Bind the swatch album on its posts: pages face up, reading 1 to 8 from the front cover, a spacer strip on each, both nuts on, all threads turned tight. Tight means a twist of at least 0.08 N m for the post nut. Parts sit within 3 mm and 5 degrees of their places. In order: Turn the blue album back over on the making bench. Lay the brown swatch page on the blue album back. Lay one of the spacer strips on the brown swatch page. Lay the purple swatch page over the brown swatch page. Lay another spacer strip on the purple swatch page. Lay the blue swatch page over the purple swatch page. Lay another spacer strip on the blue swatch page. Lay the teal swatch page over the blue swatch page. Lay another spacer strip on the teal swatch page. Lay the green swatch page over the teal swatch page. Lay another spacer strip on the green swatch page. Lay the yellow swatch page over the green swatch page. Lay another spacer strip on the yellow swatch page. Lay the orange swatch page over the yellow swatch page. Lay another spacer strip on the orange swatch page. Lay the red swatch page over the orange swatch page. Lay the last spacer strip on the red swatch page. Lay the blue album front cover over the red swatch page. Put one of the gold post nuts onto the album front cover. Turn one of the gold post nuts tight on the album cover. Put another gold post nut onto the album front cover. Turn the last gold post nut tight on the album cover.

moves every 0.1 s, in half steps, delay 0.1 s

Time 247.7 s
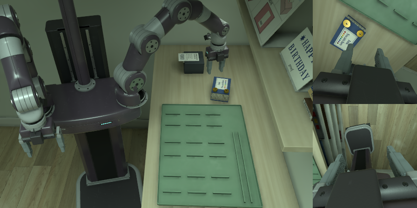C543 R405706414499600500402499481094e380618469 L564733553501600501406501466050e515637521

L485496490500406500500
L482498489500406500500
L483498491500410500500
L485498490500418500500
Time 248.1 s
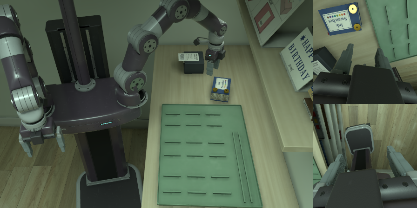C543 R405706414499600500402499481094e380618469 L561732551500600500451501413050e512635519

L489498493500432500500
L493498495498456501500
L495498496498478501500
L496498498500492500500
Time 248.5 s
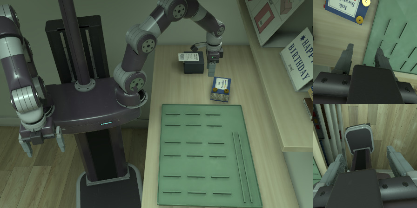C543 R405706414499600500402499481094e380618469 L558732549500600500500500400050e511634519

hold
hold
hold
hold
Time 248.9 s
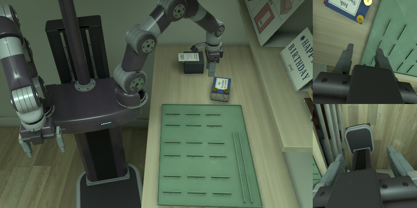C543 R405706414499600500402499481094e380618469 L558732549500600500504500400050e511634519

hold
hold
hold
hold
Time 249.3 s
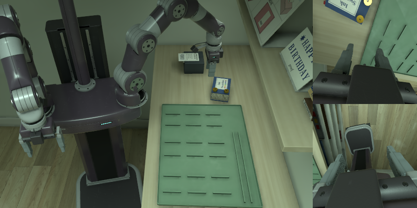C543 R405706414499600500402499481094e380618469 L558732549500600500503500400050e511634519

hold
hold
hold
hold
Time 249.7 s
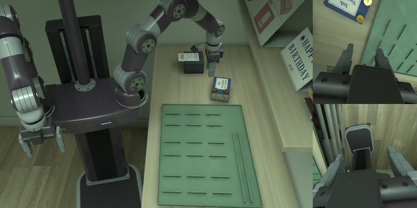C543 R405706414499600500402499481094e380618469 L558732549500600500503500400050e511634519

done
